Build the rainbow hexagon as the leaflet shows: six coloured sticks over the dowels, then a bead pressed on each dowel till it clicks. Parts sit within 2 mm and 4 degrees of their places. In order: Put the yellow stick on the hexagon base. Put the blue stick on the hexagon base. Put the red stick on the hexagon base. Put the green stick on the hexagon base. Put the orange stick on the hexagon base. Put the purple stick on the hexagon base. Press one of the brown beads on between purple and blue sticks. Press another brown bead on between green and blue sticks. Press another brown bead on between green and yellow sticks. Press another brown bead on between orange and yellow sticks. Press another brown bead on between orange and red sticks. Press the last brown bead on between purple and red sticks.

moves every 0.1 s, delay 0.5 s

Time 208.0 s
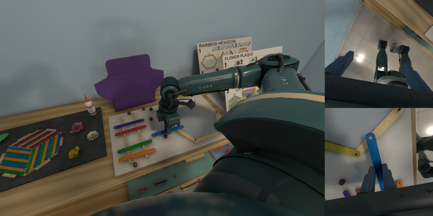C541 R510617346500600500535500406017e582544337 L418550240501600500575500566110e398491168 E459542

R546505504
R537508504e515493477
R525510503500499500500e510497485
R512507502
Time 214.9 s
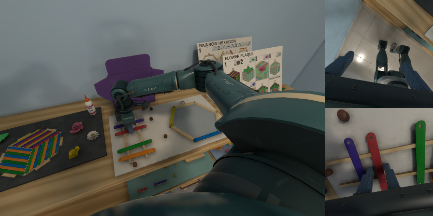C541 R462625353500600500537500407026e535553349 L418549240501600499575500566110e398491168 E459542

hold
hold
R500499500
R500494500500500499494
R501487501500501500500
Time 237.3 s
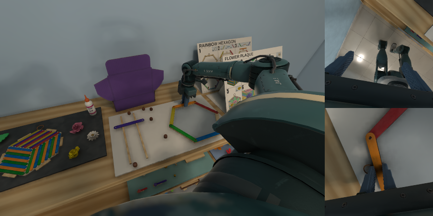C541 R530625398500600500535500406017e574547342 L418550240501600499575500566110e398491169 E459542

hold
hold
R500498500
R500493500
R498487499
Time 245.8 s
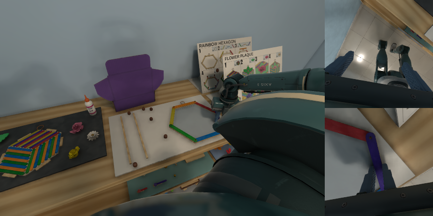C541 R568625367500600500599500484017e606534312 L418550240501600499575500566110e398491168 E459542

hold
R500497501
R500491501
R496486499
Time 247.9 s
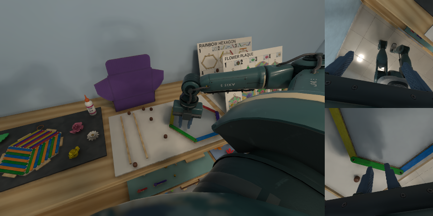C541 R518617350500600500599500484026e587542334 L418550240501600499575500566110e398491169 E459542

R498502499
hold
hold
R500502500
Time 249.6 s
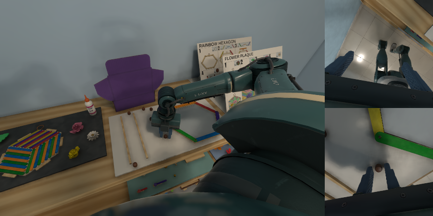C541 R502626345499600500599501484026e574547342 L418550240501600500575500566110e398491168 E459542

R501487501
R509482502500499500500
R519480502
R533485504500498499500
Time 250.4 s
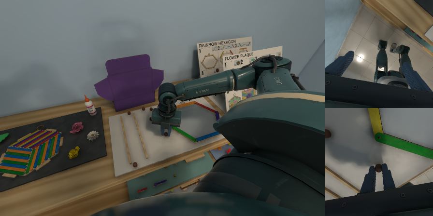C541 R505620345499600500599501485016e579545339 L418550240501600499575500566110e398491168 E459542

R554500508500498500500
R554500508e527489462
R554501507500498500500
R552502507
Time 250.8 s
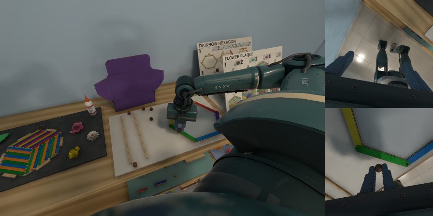C541 R523616347500600500599500488016e595539327 L418550240501600499575500566110e398491168 E459542

R548504507500498500500
R538506505
R527508503500499499500
R514506502
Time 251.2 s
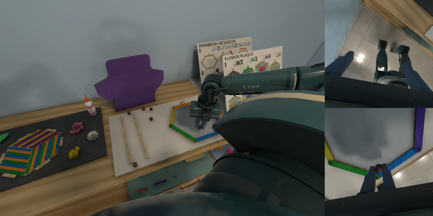C541 R543616350500600500600500490016e604535315 L418550240501600500575500566110e398491168 E459542

hold
hold
hold
R499500499
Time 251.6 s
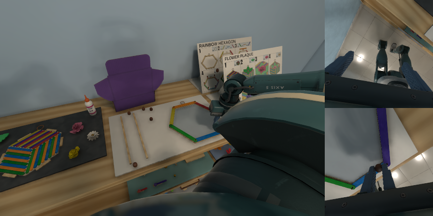C541 R562618353499600500600501493016e610531303 L418550240501600500575500566110e398491169 E459542

R499500497
R500500494
R500500493e502501495
R499500494e503502494
R499501496
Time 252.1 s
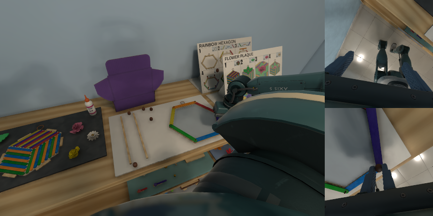C541 R566619353500600500600500493016e610531302 L418550240501600500575500566110e398491169 E459542

R500502498
R501503500
R501503501
R500504501
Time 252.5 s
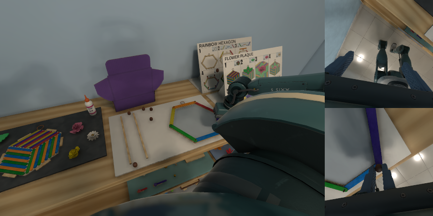C541 R566619351500600500600500493016e611531301 L418550240501600500575500566110e398491169 E459542

R500505501
R500505500
R500503500
hold
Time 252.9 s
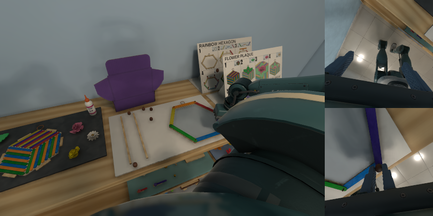C541 R566620351500600500600500493016e611531301 L418550240501600499575500566110e398491169 E459542

hold
R500504500
R500507500
R500509500
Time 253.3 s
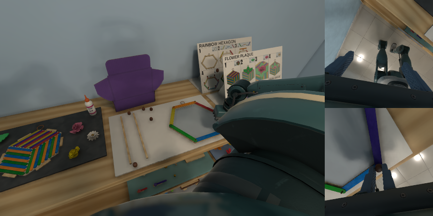C541 R566622351500600500600500493016e610531302 L418550240501600500575500566110e398491168 E459542

R500511500
R500510500
hold
hold
R500504500
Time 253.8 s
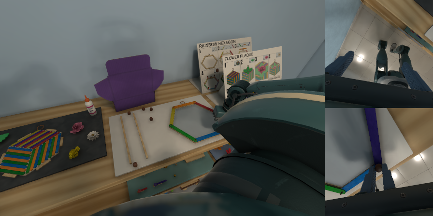C541 R566622351500600501600500493016e610531303 L418550240501600500575500566110e398491169 E459542

R500501500499499500510
hold
R500500500500500500500
hold
R500498499
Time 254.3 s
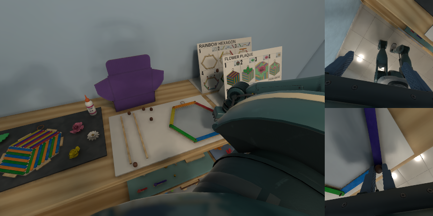C541 R566623351500600501600500493016e610531303 L418550240501600500575500566110e398491169 E459542

R500491499
R499484499
R492484497500497500500
R482490493500493500500
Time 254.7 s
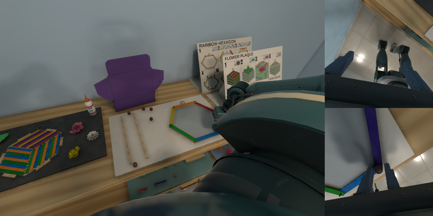C541 R566623351500600500600500493026e610531303 L418550240501600500575500566110e398491169 E459542

R469495487500490500500e497505509
R458497483500489500500
R451498480500489500500
R449499479500489500500
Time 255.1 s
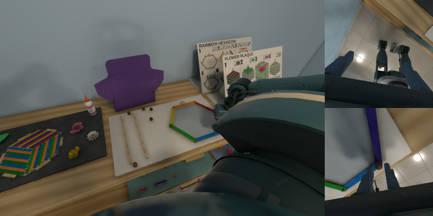C541 R566619350500600500600500493026e611530301 L418550240501600500575500566110e398491169 E459542

R449500478500488500500
R449500478500488500500
R448500478500488500500
R448500479500489500500
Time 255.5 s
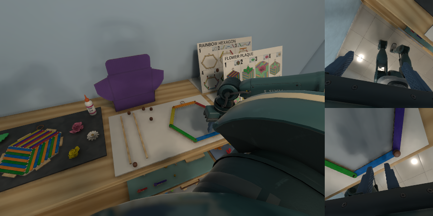C541 R549616344500600500600500510026e608532307 L418550240501600499575500566110e398491169 E459542

R448500479499489500500
R448500479499488500500e450515541
R448500479500488501500e446513536
R449500479501488501500
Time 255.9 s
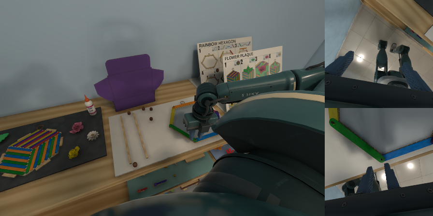C541 R530616336500600501597500524026e601536319 L418550240501600500575500566110e398491169 E459542

R449501478500488500500
R448500479500488500500
R449501480500488500500
R454504481500489500500
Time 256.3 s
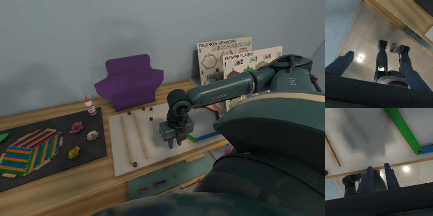C541 R508616327501600500592500540026e583544336 L418550240501600499575500566110e398491168 E459542

R463510485500490501500
R475513489500492501500
R488510495
R496504498
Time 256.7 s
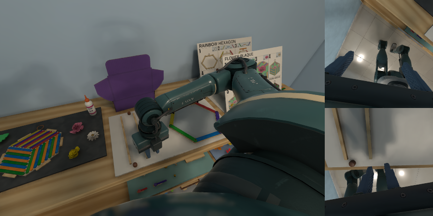C541 R484617317500600500582499557026e551551349 L418550240501600499575500566110e398491169 E459542

hold
R500500500500499500500
hold
hold
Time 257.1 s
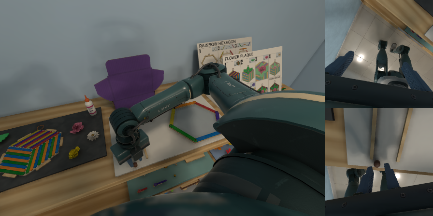C541 R473621312500600500576500565026e539555349 L418550240501600499575500566110e398491169 E459542

R500502500
R500505500
R500509500499501500500
R500510500
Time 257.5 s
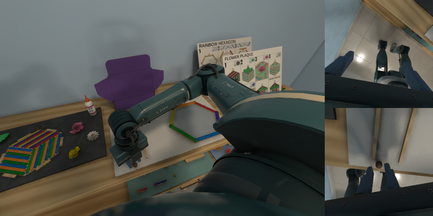C541 R473621312500600500575500566026e537555349 L418550240501600499575500566110e398491169 E459542

R500508500500500500500
R500505500
hold
hold
R500500500500500500474
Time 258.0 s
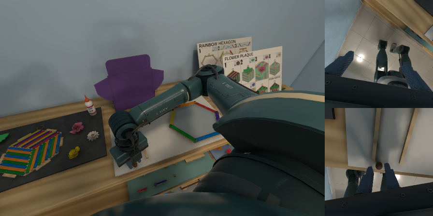C541 R473623312500600500575500566026e537556349 L418550240501600500575500566110e398491169 E459542

hold
hold
hold
R500498500
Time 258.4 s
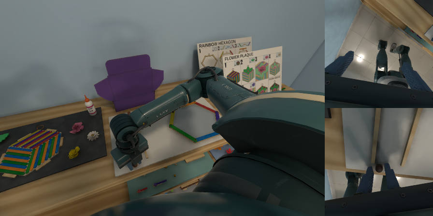C541 R473626312500600500575500566026e537557348 L418550240501600500575500566110e398491168 E459542

R500493500
R501487501
R509482504
R518481508
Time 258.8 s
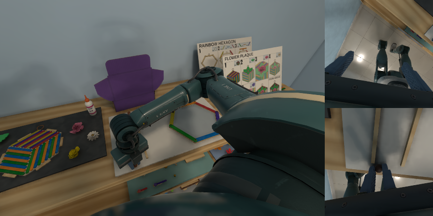C541 R473626312500600500575500566016e537557348 L418550240501600500575500566110e398491169 E459542

R531485515500501500500
R541490520
R549495523500501500500
R551499524500501500500
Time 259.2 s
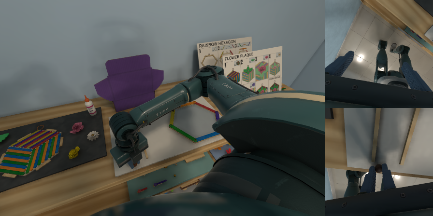C541 R473622312500600500575500566016e539555349 L418550240501600500575500566110e398491168 E459542

R552501525
R552500525
R552500525500501499500
R551501524
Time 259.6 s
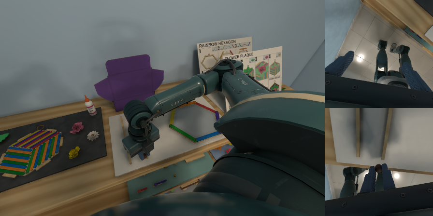C541 R487616319499600500576500565016e559550347 L418550240501600500575500566110e398491168 E459542

R550502524500501500500
R546503522
R537506518500501500500
R525508512
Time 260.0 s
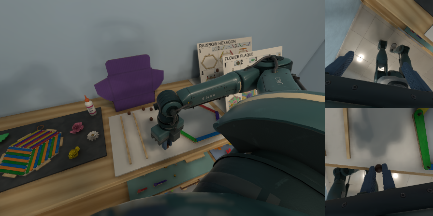C541 R509616329499600500576500565016e584543336 L418550240501600500575500566110e398491168 E459542

R513506506e506500493
Re502502498
hold
hold
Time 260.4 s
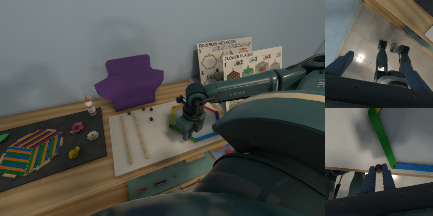C541 R527617338500600500577500564016e597538324 L418550240501600500575500566110e398491169 E459542

hold
hold
hold
R501500498
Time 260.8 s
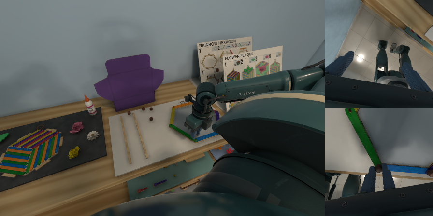C541 R533619341500600500577500563016e600537320 L418550240501600500575500566110e398491168 E459542

R503501496
R504501495
R503500495
R502501496
R501502498
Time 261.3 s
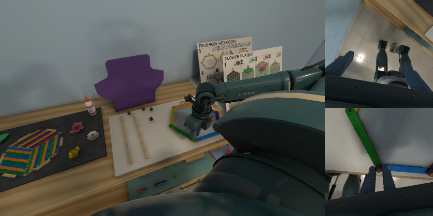C541 R533619341500600500577500563016e601537320 L418550240501600499575500566110e398491168 E459542

R501503500
R500503501
R499504501
R499505501
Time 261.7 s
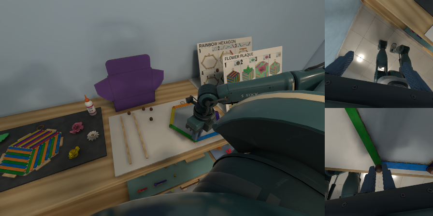C541 R535619339500600500577500563016e602536318 L418550240501600499575500566110e398491169 E459542

R500505500
R500503500
R500501500
hold
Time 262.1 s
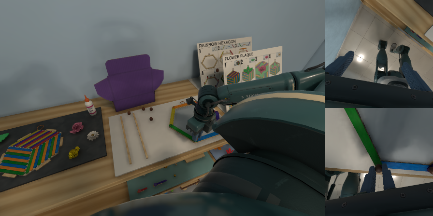C541 R535621339500600500577500563016e601536319 L418550240501600500575500566110e398491169 E459542

hold
R500503500
R500506500
R500508500
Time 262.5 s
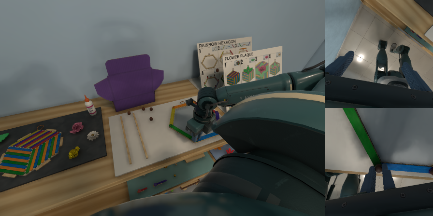C541 R535622339500600500577500563016e601537319 L418550240501600500575500566110e398491168 E459542

R501510500
R501510500499501500500
hold
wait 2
R501503499
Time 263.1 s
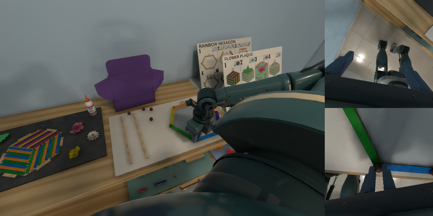C541 R535623340500600501577500563016e601537320 L418550240501600500575500566110e398491169 E459542

R501501499499500500510
hold
R500500500
hold
R500498501
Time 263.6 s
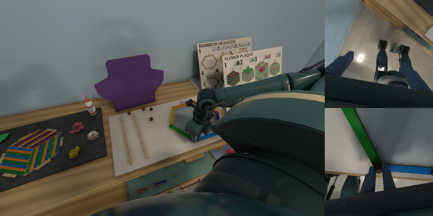C541 R535624340500600500578500563016e600537320 L418550240501600500575500566110e398491169 E459542

R501491500
R499483500
R491484504501500500500
R482490509501500501500
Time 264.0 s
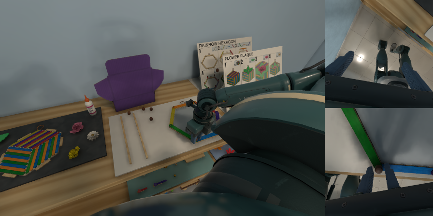C541 R535624339500600500578501563026e600537320 L418550240501600500575500566110e398491169 E459542

R470495517502500501500
R460497522502500501500
R452499526502499501500
R450500527502499502500
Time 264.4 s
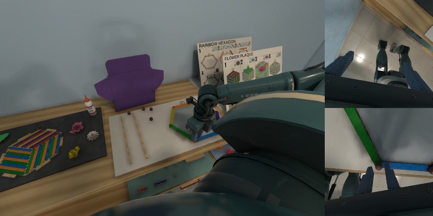C541 R534618340500600500578500563026e601536319 L418550240501600500575500566110e398491169 E459542

R449500527502500502500e457508532
R450499527502500502500
R449499528503500502500
R449500528
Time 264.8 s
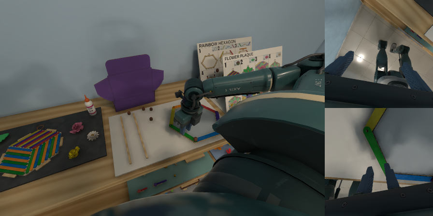C541 R518617348498600502577500563026e590541331 L418550240501600500575500566110e398491168 E459542

R450500527502499502500
R450499527502499502500
R449499528503500502500
R450500527503500502500e450501508
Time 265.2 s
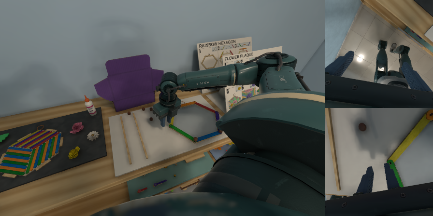C541 R497617359496600505577500563026e572545343 L418550240501600500575500566110e398491169 E459542

R452502526503500502500e452503504
R455505525503500502500e455505500
R464510520502500502500
R476513514502499502500
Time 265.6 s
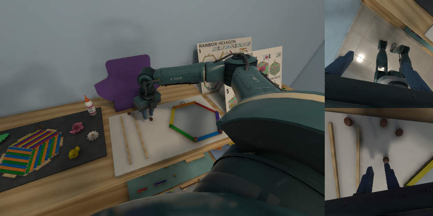C541 R479617369494600507577500564026e557547348 L418550240501600499575500566110e398491169 E459542

R489510507
hold
hold
hold
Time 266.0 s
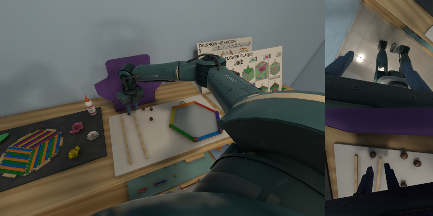C541 R459618379491599510577500564026e536549350 L418550240501600499575500566110e398491168 E459542

hold
R500503500
R500506500
R500509501
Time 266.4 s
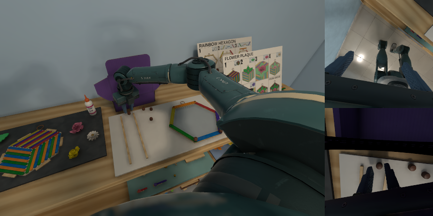C541 R455621382490599511576500564026e529551349 L418550240501600500575500566110e398491169 E459542

R500510501
R500508500
R500505499
R500502500
hold
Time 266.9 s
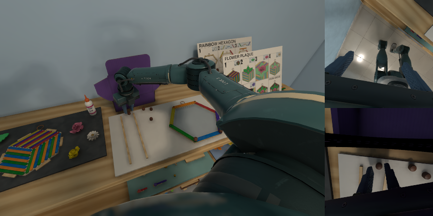C541 R455622382490599511576500564026e529551349 L418550240501600500575500566110e398491169 E459542

R500500500500500500474
hold
hold
hold
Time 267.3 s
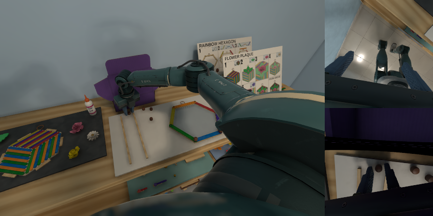C541 R455626382490599511576500564026e528553349 L418550240501600499575500566110e398491168 E459542

R500499500
R500494500
R501487500
R509481497500501500500
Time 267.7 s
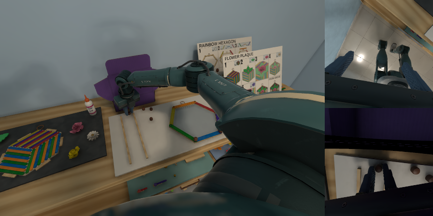C541 R455626382490599511576500564016e528553349 L418550240501600500575500566110e398491168 E459542

R520480493500503499500
R533484488500504500500
R545491483499504500500
R552496480499504500500
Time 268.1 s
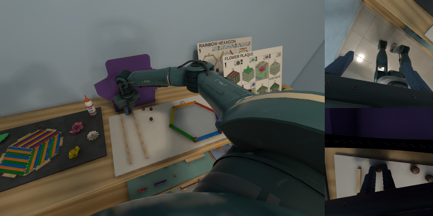C541 R455624382490599511576500564016e529552349 L418550240501600499575500566110e398491168 E459542

R555499479499504499500
R556501479499504499500
R555502479499504500500
R555503479500504500500
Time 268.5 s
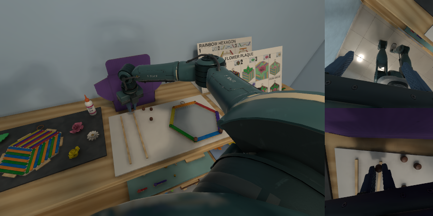C541 R465617378490599512579500561016e543548350 L418550240501600499575500566110e398491168 E459542

R550503481500504500500
R539506485499503499500
R527508490499503499500
R514507495
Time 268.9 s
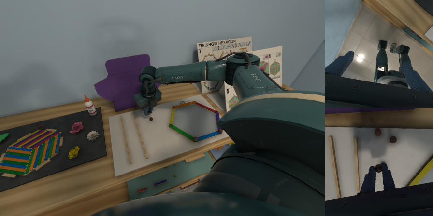C541 R487616370491599512582500557016e566546345 L418550240501600499575500566110e398491168 E459542

R505503498
hold
hold
hold
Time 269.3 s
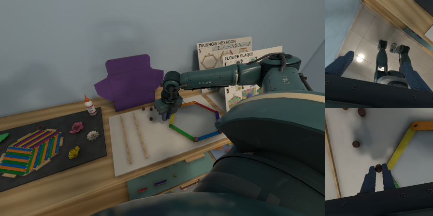C541 R505618363492599513585500552016e581544338 L418550240501600500575500566110e398491169 E459542

hold
R501500499
R502500497
R503501495
R503501495
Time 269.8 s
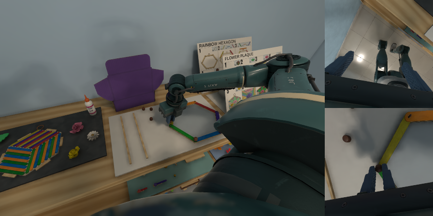C541 R508619362493599513586500551016e582544337 L418550240501600500575500566110e398491168 E459542

R503501495
R502501496
R501502498
R500503501
R499503502
